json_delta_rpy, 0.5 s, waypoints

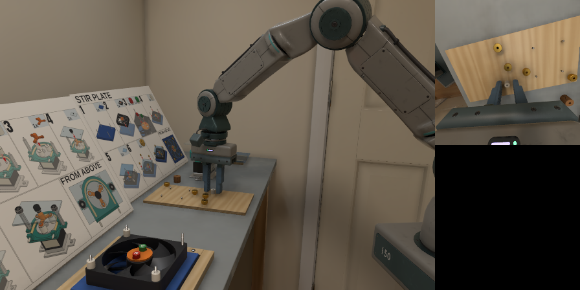R 528 -296 25, 0 0 -100, 88 -48 0, 24. Base. Camera 609 585 341, -10 -97 -22, -100 10 2

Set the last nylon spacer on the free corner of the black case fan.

{"arm": {"position": {"x": 0.1, "y": 0.7, "z": 0.1}, "rotation": {"roll": -0.1, "pitch": 0.0, "yaw": 0.0}, "grip": 0.00}}
